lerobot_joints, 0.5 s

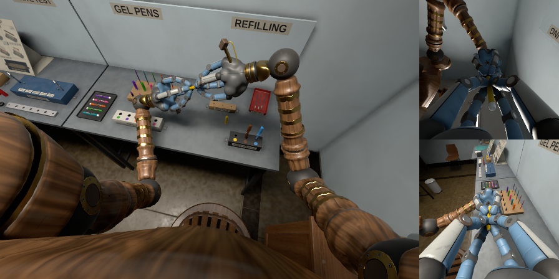R joints 15 31 -39 122 67 -89 116, 557 149 322, 4 87 -49, 63 -40 -66, 6, tips 0 -14 179, 12 -1 179, 0 12 179, -12 3 179. L joints 25 9 -2 96 126 -101 -116, 560 203 291, 0 -86 50, 77 -32 -55, 6, tips 0 12 179, 11 -4 178, -2 -13 178, -13 4 180. Torso joints 366. Camera 100 15 772, 47 10 -87, 22 -98 0
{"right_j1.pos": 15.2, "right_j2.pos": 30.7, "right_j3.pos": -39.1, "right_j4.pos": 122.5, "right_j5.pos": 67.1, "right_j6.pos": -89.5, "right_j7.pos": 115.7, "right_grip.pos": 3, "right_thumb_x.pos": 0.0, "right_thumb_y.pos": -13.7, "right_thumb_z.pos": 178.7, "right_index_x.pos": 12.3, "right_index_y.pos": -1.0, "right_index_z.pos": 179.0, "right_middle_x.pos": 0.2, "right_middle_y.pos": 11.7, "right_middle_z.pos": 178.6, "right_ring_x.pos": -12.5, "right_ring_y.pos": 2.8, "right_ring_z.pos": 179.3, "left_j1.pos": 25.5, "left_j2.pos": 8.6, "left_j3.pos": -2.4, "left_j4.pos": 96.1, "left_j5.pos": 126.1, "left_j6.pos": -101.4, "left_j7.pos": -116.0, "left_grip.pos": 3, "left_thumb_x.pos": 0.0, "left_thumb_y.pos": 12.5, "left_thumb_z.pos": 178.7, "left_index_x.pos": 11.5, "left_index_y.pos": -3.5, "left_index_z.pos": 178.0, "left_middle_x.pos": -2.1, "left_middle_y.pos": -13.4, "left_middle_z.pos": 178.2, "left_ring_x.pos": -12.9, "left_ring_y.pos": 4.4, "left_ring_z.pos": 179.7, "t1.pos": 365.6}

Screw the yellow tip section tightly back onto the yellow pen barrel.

{"right_j1.pos": 12.4, "right_j2.pos": 29.7, "right_j3.pos": -35.7, "right_j4.pos": 122.7, "right_j5.pos": 65.8, "right_j6.pos": -91.5, "right_j7.pos": 153.3, "right_grip.pos": 0, "right_thumb_x.pos": 0.0, "right_thumb_y.pos": -8.7, "right_thumb_z.pos": 175.7, "right_index_x.pos": 6.3, "right_index_y.pos": 3.9, "right_index_z.pos": 175.6, "right_middle_x.pos": -3.0, "right_middle_y.pos": 6.5, "right_middle_z.pos": 175.8, "right_ring_x.pos": -4.9, "right_ring_y.pos": -3.9, "right_ring_z.pos": 175.3, "left_j1.pos": 23.1, "left_j2.pos": 8.8, "left_j3.pos": -0.3, "left_j4.pos": 95.3, "left_j5.pos": 127.1, "left_j6.pos": -101.8, "left_j7.pos": -154.3, "left_grip.pos": 0, "left_thumb_x.pos": 0.0, "left_thumb_y.pos": 4.3, "left_thumb_z.pos": 174.2, "left_index_x.pos": 1.5, "left_index_y.pos": 5.5, "left_index_z.pos": 172.0, "left_middle_x.pos": 2.8, "left_middle_y.pos": -3.4, "left_middle_z.pos": 173.2, "left_ring_x.pos": -1.7, "left_ring_y.pos": -4.5, "left_ring_z.pos": 172.5, "t1.pos": 365.2}
